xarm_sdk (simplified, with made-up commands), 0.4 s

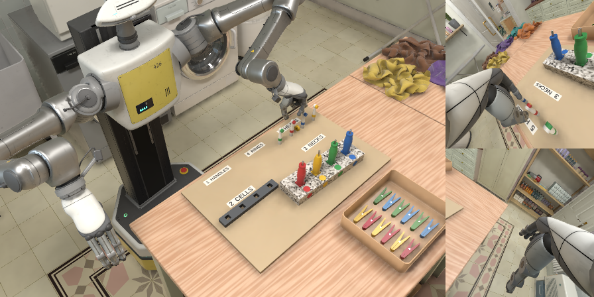R 553 -454 249, 0 0 -100, 98 -17 0, 104, tips 9 -10 133, 25 112 135, 7 113 135, -11 113 131. L 522 299 113, 0 0 -100, -42 -91 0, 17, tips 15 -27 134, 16 -74 136, 6 -47 80, -10 -43 71. Base. Camera 1128 -572 1076, -51 45 -73, 70 71 -6
right.set_servo_cartesian([553.0, -453.6, 249.2, -179.9, -0.2, 80.0])
right.set_gripper_position(850)
right.move_thumb(8.8, -10.0, 133.1)
right.move_index(24.9, 112.2, 134.9)
right.move_middle(6.5, 112.7, 135.3)
right.move_ring(-11.4, 113.1, 131.3)
left.set_servo_cartesian([522.4, 298.7, 112.7, -179.9, 0.0, -24.8])
left.set_gripper_position(143)
left.move_thumb(14.7, -26.8, 134.0)
left.move_index(16.3, -74.2, 135.6)
left.move_middle(6.3, -46.7, 79.6)
left.move_ring(-10.5, -43.2, 71.2)
base.move(0.0, 0.0, 0.0)

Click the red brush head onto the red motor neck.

right.set_servo_cartesian([553.1, -453.8, 249.1, -179.8, -0.2, 80.0])
left.set_servo_cartesian([522.7, 298.8, 105.2, -179.9, 0.0, -24.8])
left.set_gripper_position(100)
left.move_thumb(14.8, -31.6, 133.0)
left.move_index(16.5, -68.5, 134.2)
left.move_middle(6.3, -46.7, 78.6)
left.move_ring(-10.8, -43.2, 69.8)
base.move(-0.1, 0.0, 0.0)
